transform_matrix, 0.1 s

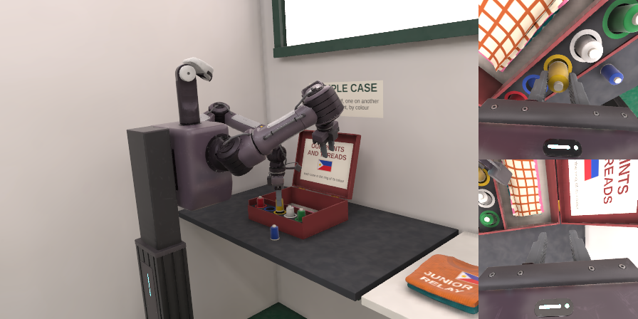R 577 -168 324, 42 25 -87, 90 -2 43, 36. L 453 -1 110, 0 0 -100, -72 -69 0, 32. Base. Camera -653 -1185 653, 60 78 -21, 78 -62 -8
right matrix: -0.092 0.904 0.418 0.577 0.969 -0.016 0.248 -0.168 0.231 0.427 -0.874 0.324; gripper: 0.036
left matrix: 0.695 -0.719 0.003 0.453 -0.719 -0.695 0.000 -0.001 0.002 -0.002 -1.000 0.110; gripper: 0.032
base: 0.000 0.000 0.000

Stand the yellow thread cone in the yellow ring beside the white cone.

right matrix: -0.092 0.904 0.417 0.578 0.969 -0.016 0.248 -0.168 0.231 0.427 -0.874 0.324
left matrix: 0.695 -0.719 0.002 0.453 -0.719 -0.695 0.000 -0.001 0.002 -0.002 -1.000 0.108; gripper: 0.027
